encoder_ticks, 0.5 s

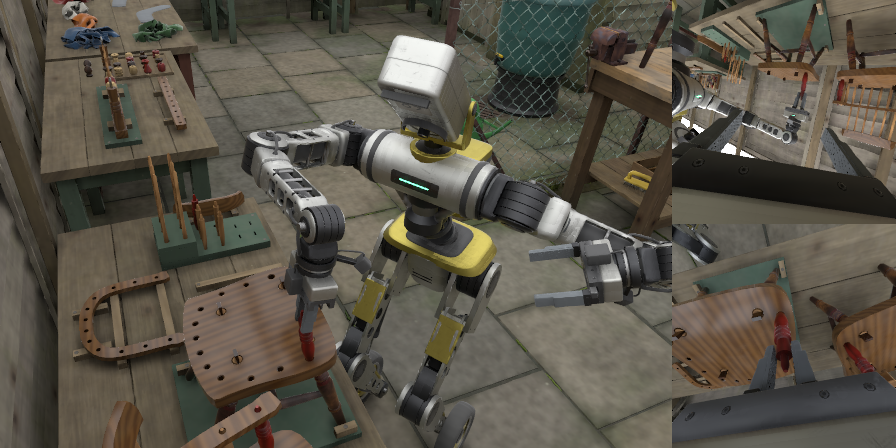R joints 107 5 -94 70 98 -94 96, 505 7 368, 14 -8 -99, 52 85 1, 22. L joints 130 123 -94 122 147 -84 -48, 254 328 474, 38 -86 -34, 91 41 0, 110. Torso joints 315. Base. Camera 1049 451 1089, -67 -47 -58, -59 81 3
3264,2107,973,2848,3159,984,3138,22,3529,3442,973,3435,3724,1089,1502,110,315,0,0,2048

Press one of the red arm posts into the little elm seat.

3263,2107,973,2850,3158,984,3140,40,3529,3443,972,3436,3723,1089,1501,110,316,0,0,2048
